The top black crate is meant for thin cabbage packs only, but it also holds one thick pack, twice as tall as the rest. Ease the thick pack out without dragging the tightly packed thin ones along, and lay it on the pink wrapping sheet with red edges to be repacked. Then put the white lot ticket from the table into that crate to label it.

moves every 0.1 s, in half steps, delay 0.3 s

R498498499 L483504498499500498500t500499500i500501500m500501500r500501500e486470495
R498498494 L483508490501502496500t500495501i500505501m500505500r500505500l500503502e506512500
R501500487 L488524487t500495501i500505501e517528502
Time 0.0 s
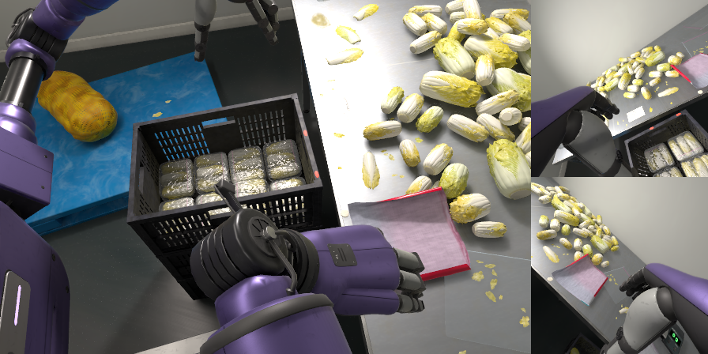C554 R515676314500600500597500526168t526481716i537682718m507683719r478684713l451681680e511615187 L460660474499600500404499472168t526519716i537317718m507317719r478316713l451319680e320644478

R502498483 L491530484t500496501m500500501r500504500l500503502e511508501
R502498479 L492526479501504502500m500502500e502488501
R504496470 L493536475501504502500e506502500
R509498456 L494562464500506500500e509532495
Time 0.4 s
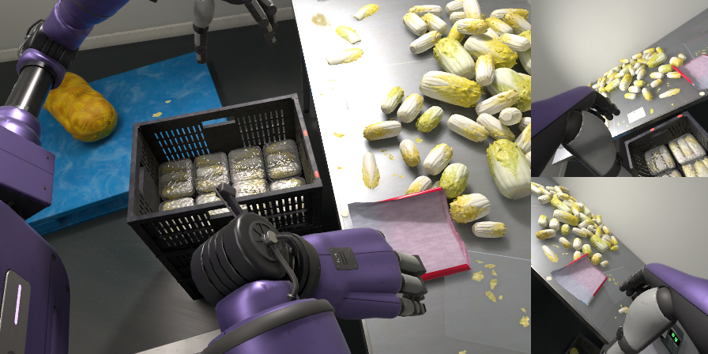C554 R516676312500600500597500526168t526481716i537682718m507683719r478684713l451681680e511616185 L460663472502600500404501472165t527513717i537323719m507321719r478321713l451322682e325658478

R513500447 L498586453500506500500
R513498442 L499594444499508502500
R510496452 L498592438499508504500
R505496465 L492592440501508504500
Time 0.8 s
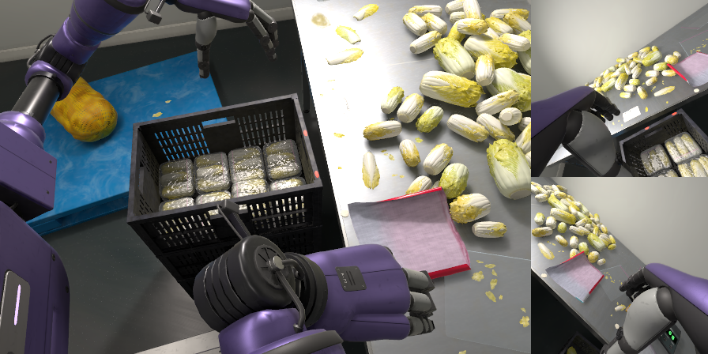C554 R518676303500600500596499526168t526481716i537682718m507683719r478684713l451681680e511617175 L460675466503600500404503474164t527513718i537323719m507323719r478322713l451325683e326673475

R503498481 L486592442501508502500t500501500
L482590441
L479588439497506503500
R496498499 L478590442497508503500
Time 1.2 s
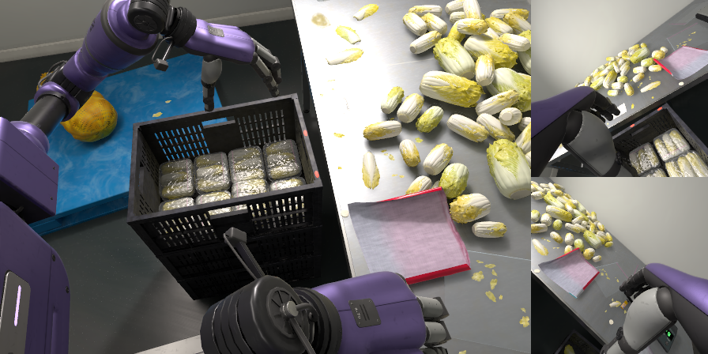C554 R521676295500600501596500526168t526481716i537682718m507683719r478684713l451681680e510619166 L459696454503600501402503479164t527513718i537323719m507323719r478322713l451325683e323690469

L480590449
L483592459499504502500
L486592471499504502500
L490594478
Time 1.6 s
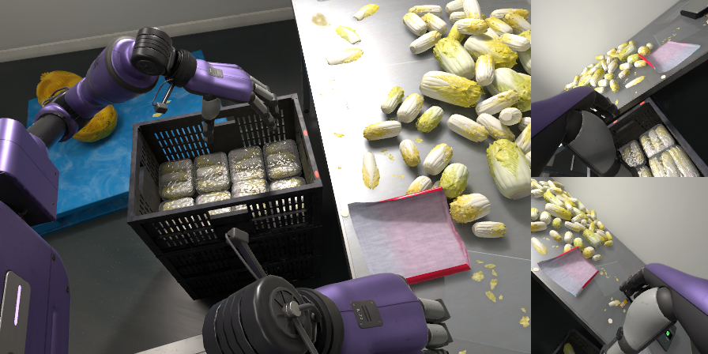C554 R521676294500600500597500526168t526481716i537682718m507683719r478684713l451681680e510618167 L455716441503600501402503482165t527514718i537323719m507323719r478322713l451325683e316705461

L491594484498502501500
L492594488
L494594491
L495594495
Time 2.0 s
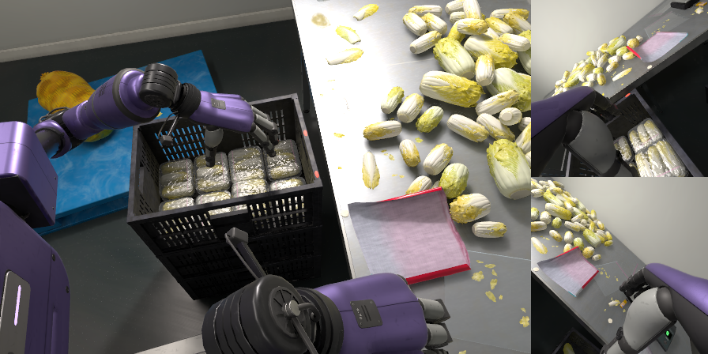C554 R521676295500600500597500526168t526481716i537682718m507683719r478684713l451681680e510618167 L453738436501600500401501484165t527514718i537323719m507323719r478322713l451325683e308715452

L496594499499500498500
L496594501
L496590501
L496580501
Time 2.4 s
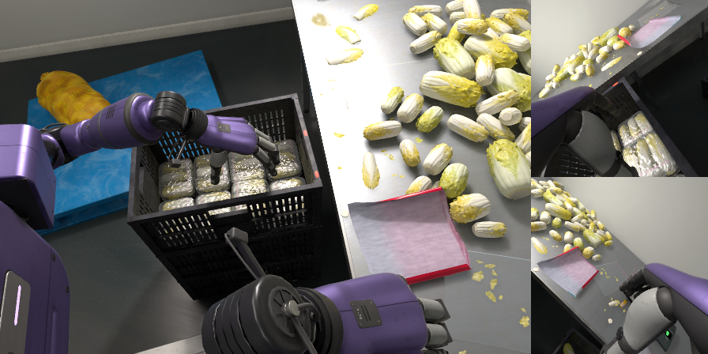C554 R521676294500600500597500526168t526481716i537682718m507683719r478684713l451681680e510618167 L453759435501600500401501484164t527514718i537323719m507323719r478322713l451325683e301722443

L496564499
L498544501
L499524502
hold
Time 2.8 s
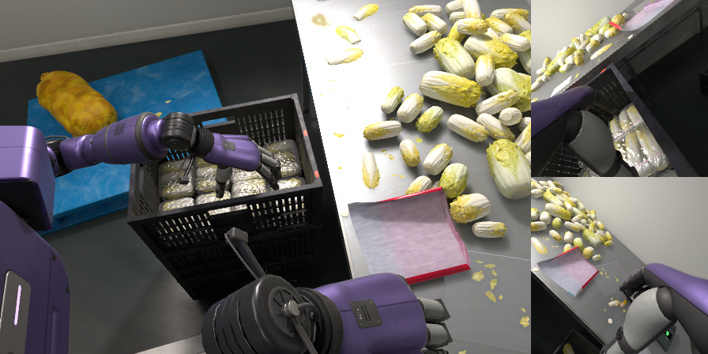C554 R521676295500600500597500526168t526481716i537682718m507683719r478684713l451681680e510618167 L452778434501600499401500485164t527514718i537323719m507323719r478322713l451325683e297726436

hold
hold
hold
hold
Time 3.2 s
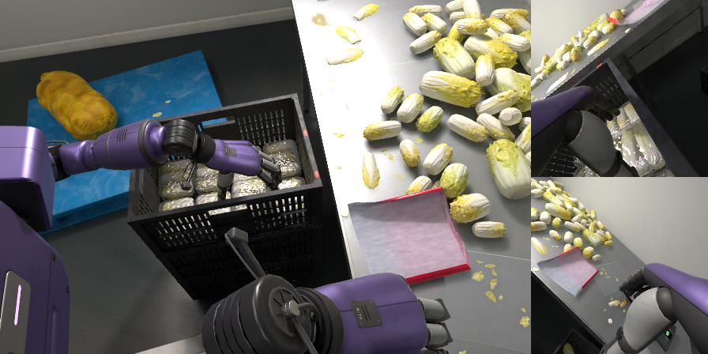C554 R521676294500600500597500526168t526481716i537682718m507683719r478684713l451681680e510618167 L452781435502600499401501484164t527514718i537323719m507323719r478322713l451325683e296728434

R496496499
hold
hold
hold
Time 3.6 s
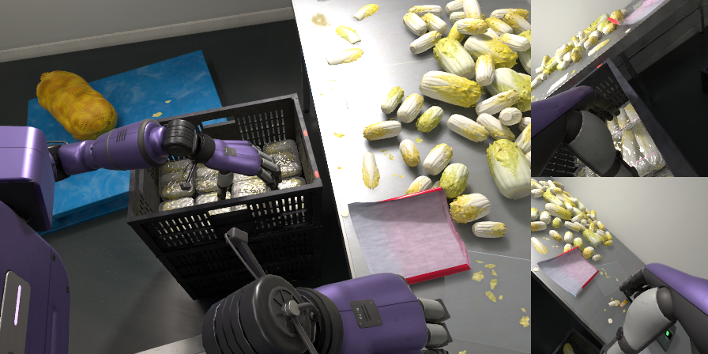C554 R521676294500600500597500526168t526481716i537682718m507683719r478684713l451681680e510618167 L452781435502600500401502484164t527514718i537323719m507323719r478322713l451325683e296728434

L494516500t500495500i500505500m500505500r500505500l500505502
L492534500
L492546500t500495500i500504500m500505500r500505500l500505503
L496546499t499496500i500504500m500505500r500505500l499506503e514522484
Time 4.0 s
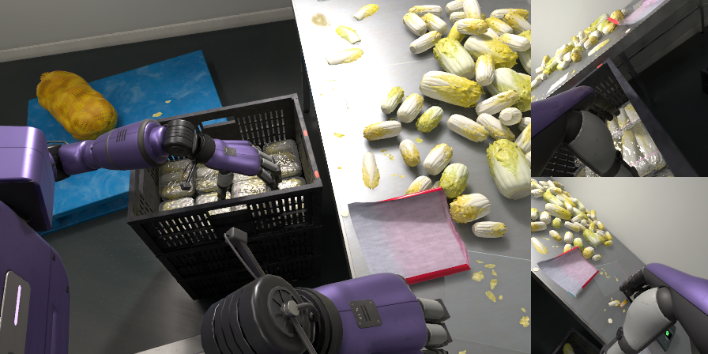C554 R521675294500600500597500526168t526481716i537682718m507683719r478684713l451681680e510618167 L452782435502600500401502484161t527512718i537325720m507324719r478323713l452327684e296728434

L496544499t499495500i500505500m500505500r500505500l499504502e516524483
R496498499 L496542499t500496500i500504500m500505500r500505500l500502501e517522485
L498538499t500496500i500504500m500505500r500505500l500503501
L498528499t500496500i500504500m500505500r500505500l500505502
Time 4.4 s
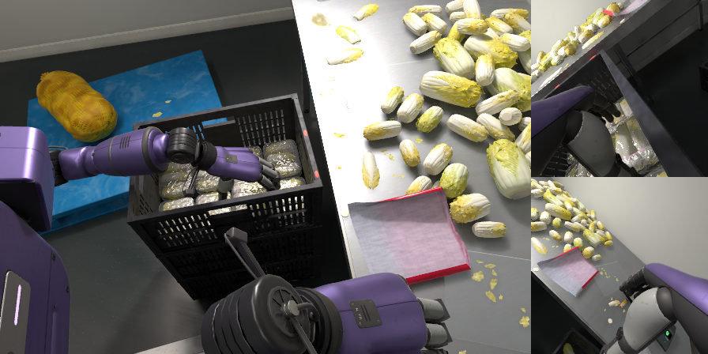C554 R521675294500600500597500526168t526481716i537682718m507683719r478684713l451681680e510618167 L451792435501600499401501484147t526505718i537332720m507331719r478331713l452338689e294731430

L498514499t500496500i500504500m500505500r500506500l500503501
L496504499t500496500i500504500m500505500r500506500l500508501
Lt500496500i500504500m500505500r500506500
Lt500496500i500505500m500505500r500506501l500505500
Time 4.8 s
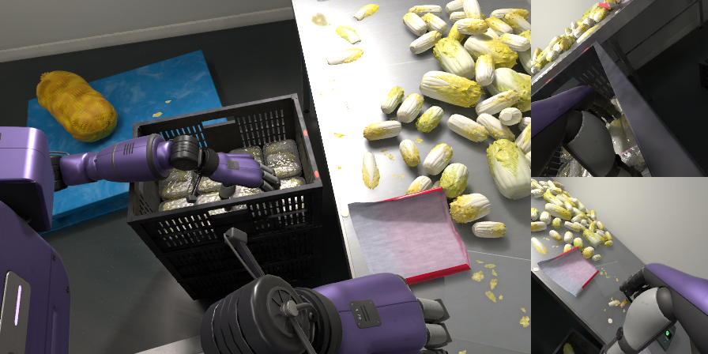C554 R520675294500600500597500526168t526481716i537682718m507683719r478684713l451681680e510618167 L452799435502600500401502484136t526499718i537337720m507336719r478336712l452342691e294732428

Lt500496500i500505500m500505500r500506501l500505500
Lt499500500i500505500m500505500r500501501l500506500
Li500505500m500505500l500506500
Lt499499500i500506500m500505500l500506500
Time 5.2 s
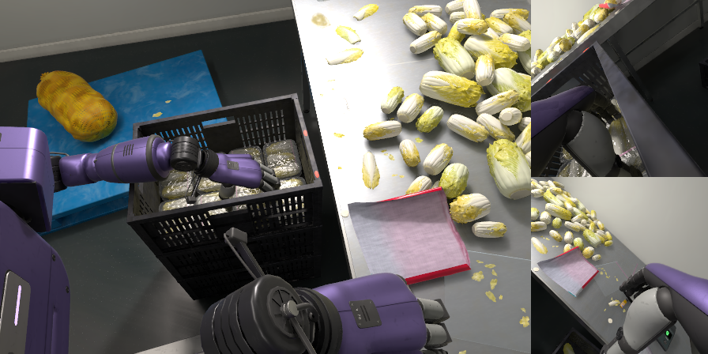C554 R520676294500600500597500526168t526481716i537682718m507683719r478684713l451681680e510618167 L452799435502600500401502485132t527498718i536341719m507340719r478339713l452350691e293732427

L496500499i500506500m500505500l500507500
Lt499498500i500506500m500505500r500499500l500501501
Li500507500m500505500
Li500502501m500500501l501497501
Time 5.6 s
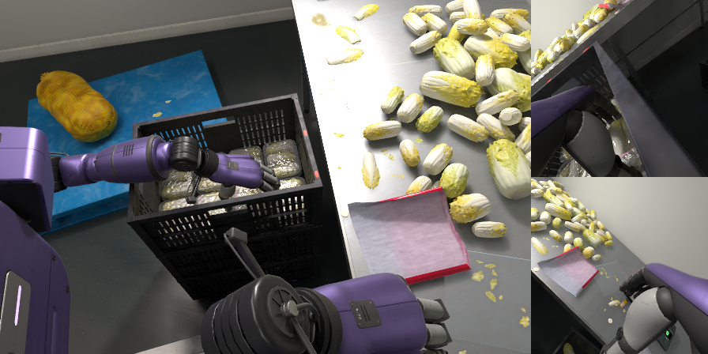C554 R520676294500600500597500526168t526481716i537682718m507683719r478684713l451681680e510618167 L452799435502600500401502484132t527501717i536344719m507342719r478339713l451355690e294733427

Lt499490501i500505500m500502500l501493500
Lt500483501i500509500m500505500r500501500
Lt500478501i500513500m500507499
Lt500480501m500507500l500501500
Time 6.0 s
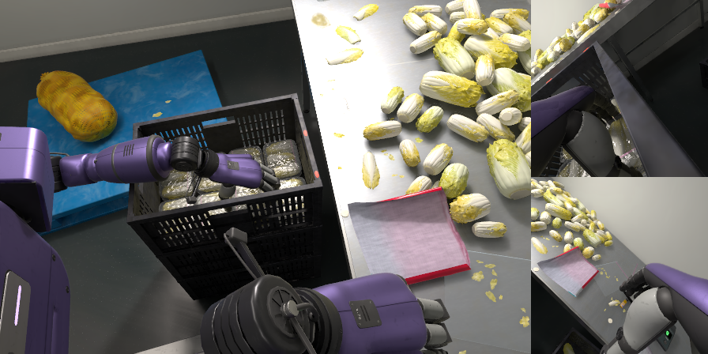C554 R520675294500600500597500526168t526481716i537682718m507683719r478684713l451681680e510618167 L452799435502600500401502484131t527500717i536344719m507342719r478338713l452350691e294733427

Lt500481501i500513501m500508500r500502500l500501500
L496488499m500508500
L496476499i500512500
L498468501l500501500
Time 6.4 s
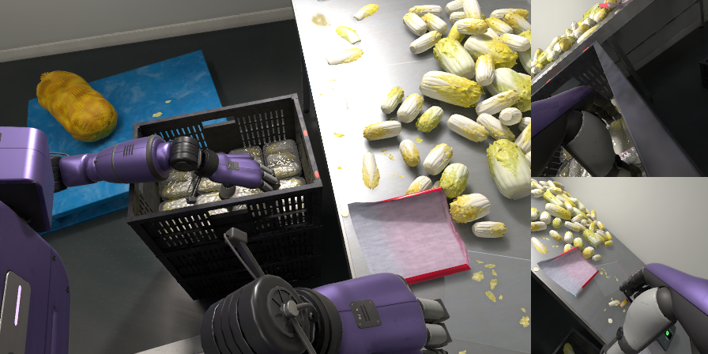C554 R520675294500600500597500526168t526481716i537682718m507683719r478684713l451681680e510618167 L451799435502600500401502484121t527492718i536347719m507343719r478339713l452347691e294733427

L500460500r500502500
L500448500m500507500
L499442498
L499434498t500483500i500510500r500502500
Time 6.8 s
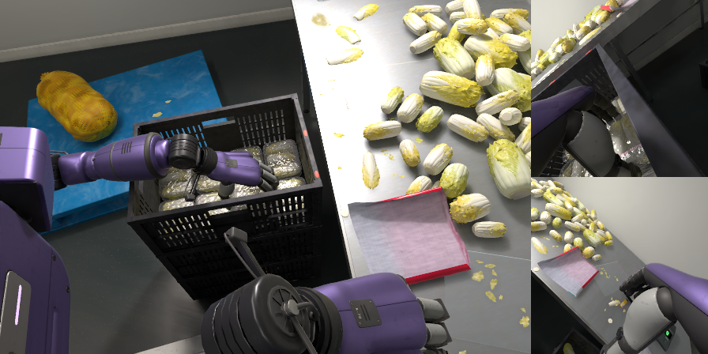C554 R520675294500600500597500526168t526481716i537682718m507683719r478684713l451681680e510618167 L451794435502600500401502484118t527492718i537350719m507345719r478341713l453348691e293731429

L498430499
L500436500
L500450500r500502500
L499470498i500510500
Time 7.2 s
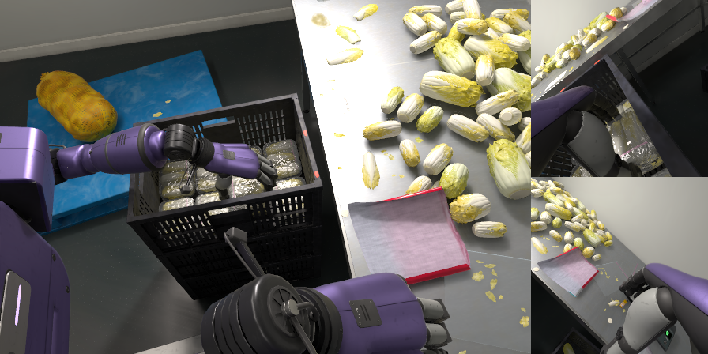C554 R520675295500600500597500526168t526481716i537682718m507683719r478684713l451681680e510618167 L451781435502600500401502484118t527492718i537350719m507346720r478342713l453348691e294728433

hold
L498492501
hold
hold
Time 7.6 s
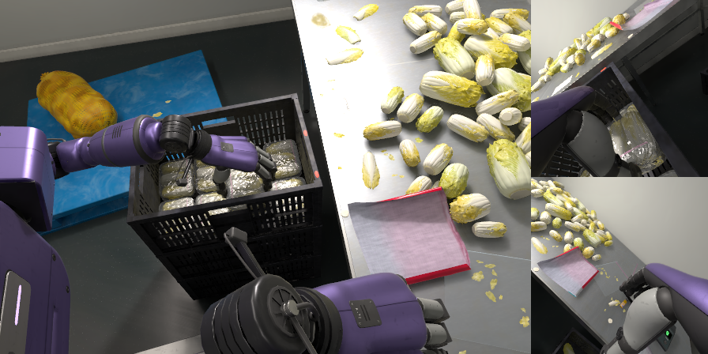C554 R520676295500600500597500526168t526481716i537682718m507683719r478684713l451681680e510618167 L451775435502600500401502484117t527491718i537350720m507346720r478342713l453348691e296726436

hold
Lm500507499
hold
L498492499
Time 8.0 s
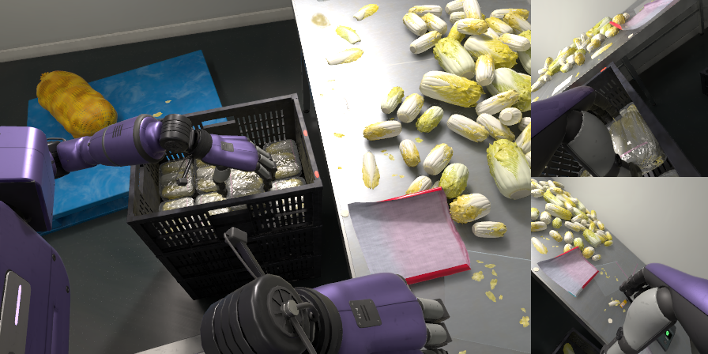C554 R520675294500600500597500526168t526481716i537682718m507683719r478684713l451681680e510618167 L451775435502600499401502484117t527491718i537350720m507346720r478342713l453348691e296726436

L498476499r500502500
L498454499
L499428498
L498410499
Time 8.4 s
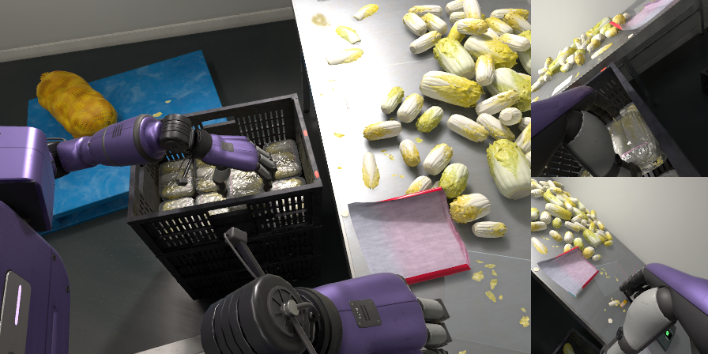C554 R520676295500600500597500526168t526481716i537682718m507683719r478684713l451681680e510618167 L451774435502600499401502484117t527491718i537351720m507346720r478343713l453348691e296726436

L498394501r500502500
L498388499e561468556
L499384498
L499384498
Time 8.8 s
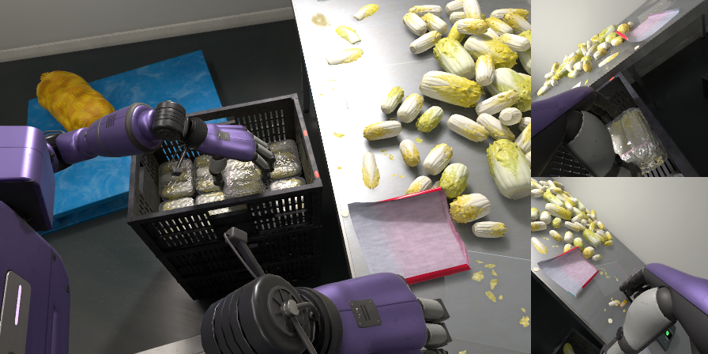C554 R520676295500600500597500526168t526481716i537682718m507683719r478684713l451681680e510618167 L451756435503600500401503484117t527492718i537351720m507347719r478343713l453348691e299721442

L502384499
L507384494t499483500
L516396490
L522414484
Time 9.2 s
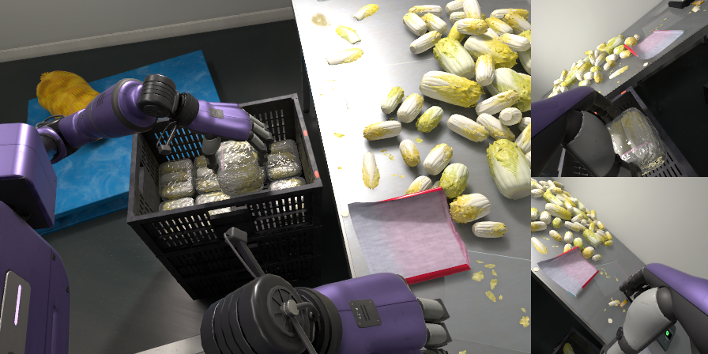C554 R520676295500600500597500526168t526481716i537682718m507683719r478684713l451681680e510618167 L452732434503600500401503484116t528491718i537351720m506347719r478343713l453348691e308714452

L528426482i499510500
L530442481e557422551
L530458480e548434539
L530468480e550462524
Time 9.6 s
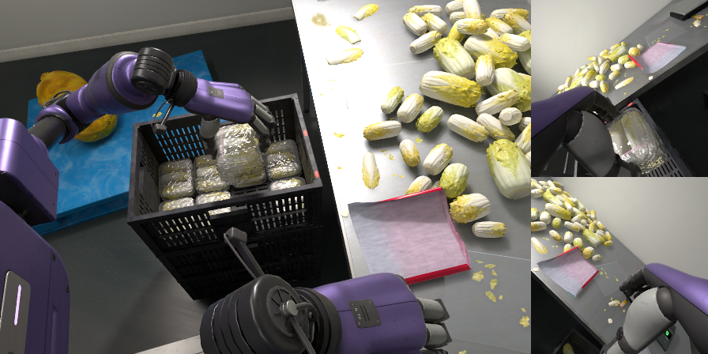C554 R520676295500600500597500526168t526481716i537682718m507683719r478684713l451681680e510618167 L457714431501600500401501484116t527491718i537351720m506347719r478343713l453348691e322699465

L530468480e550474517
L534472478e552476515
L537478476e564500506
L539484475
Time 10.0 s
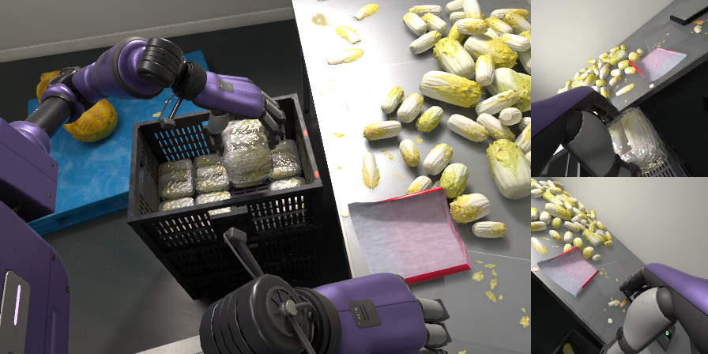C554 R521676295500600500597500526168t526481716i537682718m507683719r478684713l451681680e510618167 L464708427499600501401499484116t527491718i537351720m506347719r478343713l453348691e331685472

L540486473
L545486469
L558486462
L572490452
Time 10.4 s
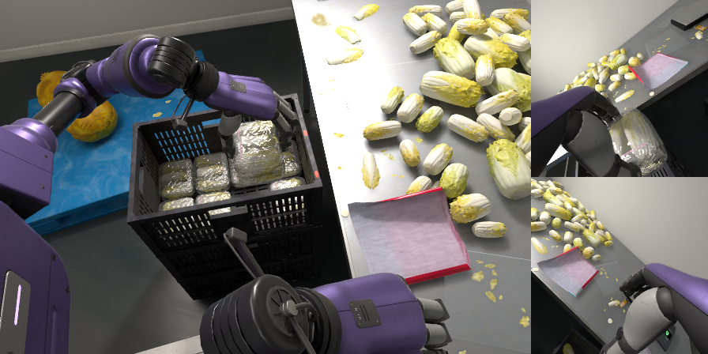C554 R521676295500600500597500526168t526481716i537682718m507683719r478684713l451681680e510618167 L473705421500600500401500484116t527491718i536351720m506347719r478343713l453348691e345686472

L584492444
L590492441
L591490438
L589490439
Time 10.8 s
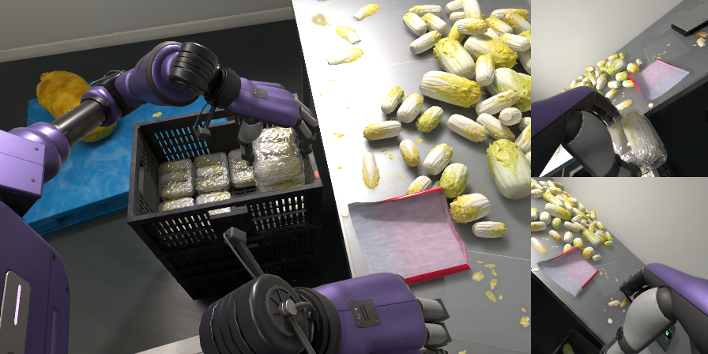C554 R521676295500600500597500526168t526481716i537682718m507683719r478684713l451681680e510618167 L489705412500600500401499484116t527491718i536352720m506347719r478343713l452348691e369694466

L590492441500502494500
L592492440
L592492440
L590492441
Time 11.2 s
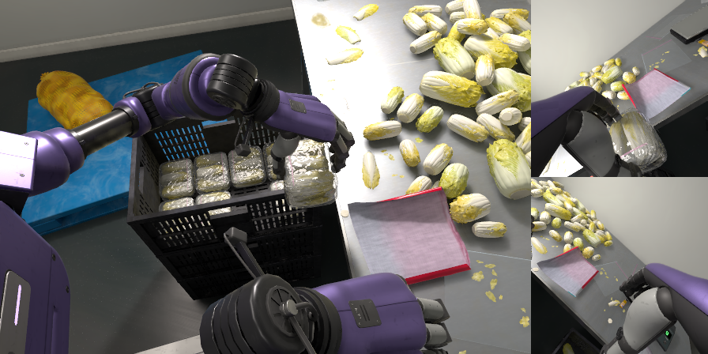C554 R520676294500600500597500526168t526481716i537682718m507683719r478684713l451681680e510618167 L510705399499600500401499484116t527491718i536352720m506347719r478343713l452348691e395697455

L590492441
L590492441
L590494441
L590494441
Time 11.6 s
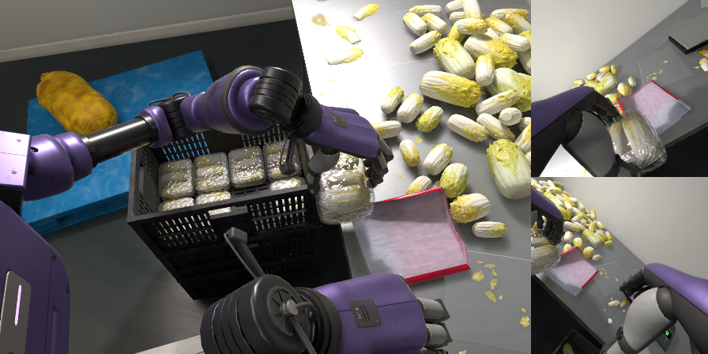C554 R520676294500600500597500526168t526481716i537682718m507683719r478684713l451681680e510618167 L530705386498600500401498485116t527491718i536352720m506347719r478343713l452348691e415696442

L590494441
L588500441
L579518448
L565540456
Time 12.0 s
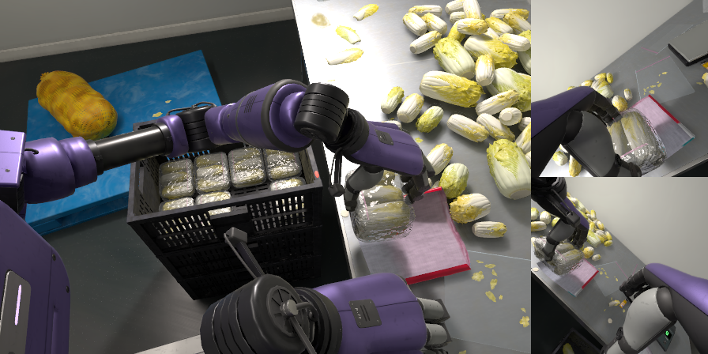C554 R521676294500600500597500526168t526481716i537682718m507683719r478684713l451681680e510618167 L551705373497600499401497485116t527491718i536352720m506347719r478343713l452348691e432692428

L542560470
L521568484
L507560494e480540495
L499544498e484530500
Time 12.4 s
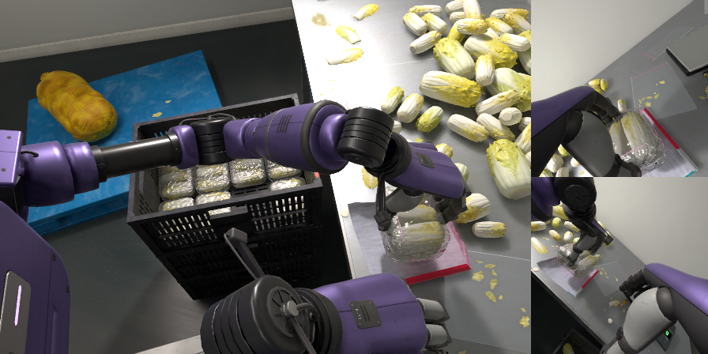C554 R521676294500600500597500526168t526481716i537682718m507683719r478684713l451681680e510618167 L566714363498600500401498485116t527491718i536352720m506347719r478343713l452348691e440692416

L496530499e489524497
L496522501e494518493
L496510501e500508492
Le506502490
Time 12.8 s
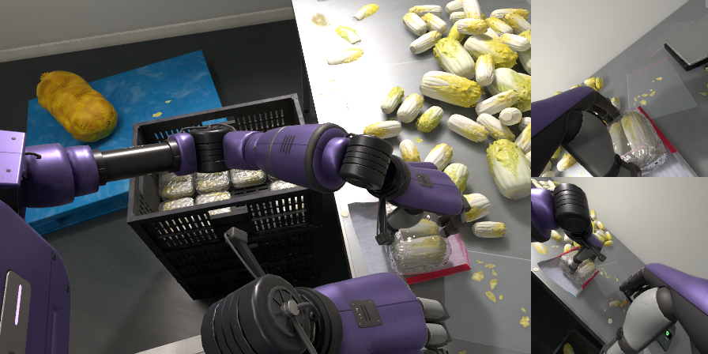C554 R520676294500600500597500526168t526481716i537682718m507683719r478684713l451681680e510618167 L568726363501600500401501485116t527491718i536352720m506347719r478343713l452348691e436699417

Lr500502500
L498498499
hold
hold
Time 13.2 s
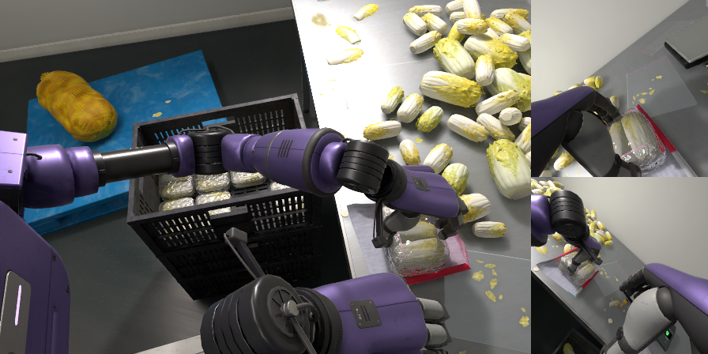C554 R520676294500600500597500526168t526481716i537682718m507683719r478684713l451681680e510618167 L568728363502600500401502485116t527491718i536352720m506347719r478343713l452348691e435701417

Lt500483500
hold
hold
hold
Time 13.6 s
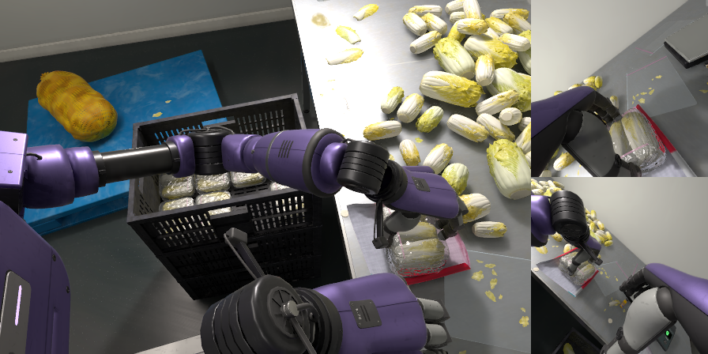C554 R520676294500600500597500526168t526481716i537682718m507683719r478684713l451681680e510618167 L568728363502600500401502485115t527491718i536352720m506347719r478343713l452348691e435700417

hold
hold
hold
hold
